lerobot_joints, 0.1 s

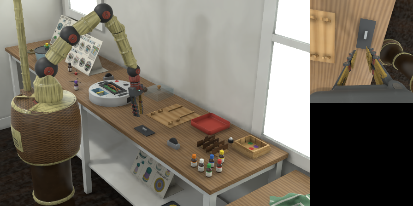R joints 8 41 9 109 -22 17 -94, 572 -108 107, 5 -12 -99, -96 -28 -1, 34. Torso joints 411. Base. Camera -812 -2365 1400, 50 75 -42, 83 -55 0
{"j1.pos": 8.3, "j2.pos": 41.4, "j3.pos": 9.2, "j4.pos": 109.4, "j5.pos": -21.7, "j6.pos": 17.2, "j7.pos": -94.1, "grip.pos": 26, "t1.pos": 411.1, "forward.pos": 0.0, "left.pos": 0.0, "turn_left.pos": 0.0}

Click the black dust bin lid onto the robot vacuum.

{"j1.pos": 14.9, "j2.pos": 44.9, "j3.pos": 7.3, "j4.pos": 106.4, "j5.pos": -7.4, "j6.pos": 19.3, "j7.pos": -106.8, "grip.pos": 26, "t1.pos": 411.1, "forward.pos": 0.0, "left.pos": -0.1, "turn_left.pos": 0.0}
